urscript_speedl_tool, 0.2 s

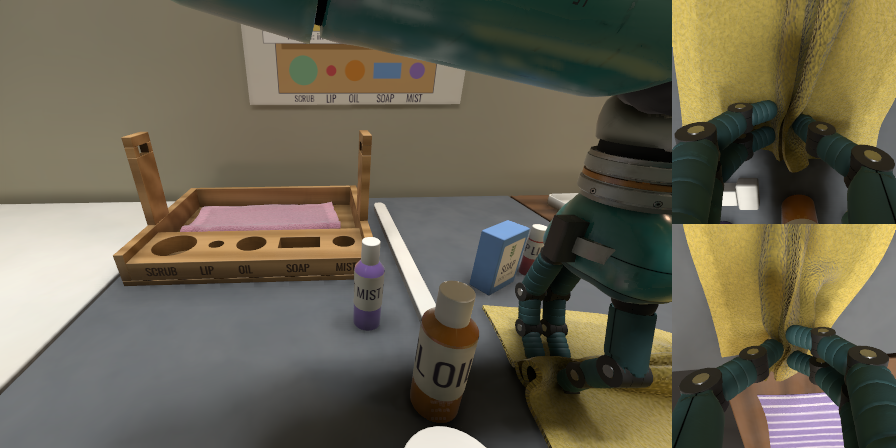R 364 185 163, 0 100 0, 0 0 100, 1, tips 0 -9 145, 12 10 146, -12 9 146. L 193 218 184, -1 100 -2, 1 -2 -100, 12, tips 0 15 147, 12 -13 147, -12 -14 147. Base. Head -9 26. Camera 998, 0 43 90, 100 0 0

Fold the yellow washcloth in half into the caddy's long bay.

speedl(in_tool([0.000, 0.000, 0.000, 0.00, 0.00, 0.00]), a=5) # right
rq_move(255) # right
set_thumb([0.000, 0.000, 0.000]) # right
set_index([0.000, 0.000, 0.000]) # right
set_middle([0.000, 0.000, 0.000]) # right
speedl(in_tool([0.000, 0.000, 0.000, 0.00, 0.00, 0.00]), a=5) # left
rq_move(255) # left
set_thumb([0.000, 0.012, -0.003]) # left
set_index([0.000, 0.018, 0.000]) # left
set_middle([0.000, 0.019, 0.001]) # left
set_base([0.000, 0.000, 0.00])
set_head([0.00, 0.00])
